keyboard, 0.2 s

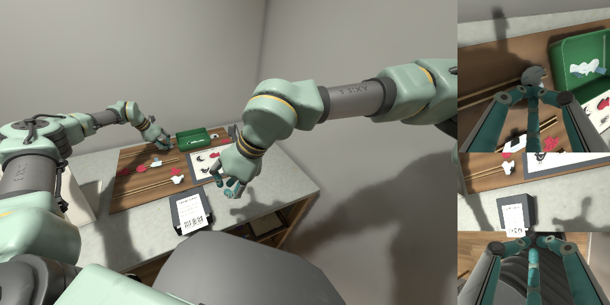R -6 338 240, -32 95 8, 92 33 -23, 13, tips 0 -15 147, 12 7 147, -12 7 147. L -318 501 603, 31 92 25, 72 -39 57, 0, tips 0 6 146, 5 -4 145, -5 -4 146. Base. Camera 539, 0 67 74, 100 0 0

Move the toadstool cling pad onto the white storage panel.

L> d1 r22 e3 z29 thumb 0 0 -1 index -1 0 -1 middle 1 0 -1
